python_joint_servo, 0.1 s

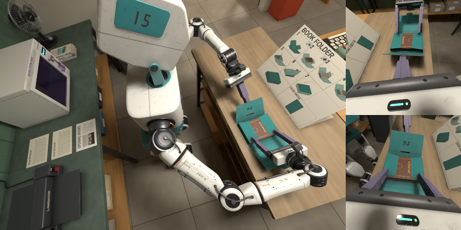R joints 66 45 -57 61 -61 93 -87, 527 -219 946, -14 76 -63, 98 18 0, 106. L joints 78 40 -82 113 -105 44 8, 487 -32 978, 31 -70 -64, -91 -41 0, 0. Torso joints 352. Base. Camera 155 -404 1746, -8 43 -90, 98 -11 -14
right.servo_j([1.152, 0.787, -1.000, 1.056, -1.062, 1.629, -1.518])
right.gripper.move(0.106)
left.servo_j([1.365, 0.702, -1.431, 1.970, -1.824, 0.773, 0.144])
left.gripper.move(0.000)
torso.move(0.352)
base.move(0.000, 0.000, 0.000)

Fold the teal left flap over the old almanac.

right.servo_j([1.147, 0.786, -1.006, 1.059, -1.075, 1.620, -1.520])
left.servo_j([1.427, 0.613, -1.429, 1.872, -1.698, 0.792, 0.043])
torso.move(0.351)
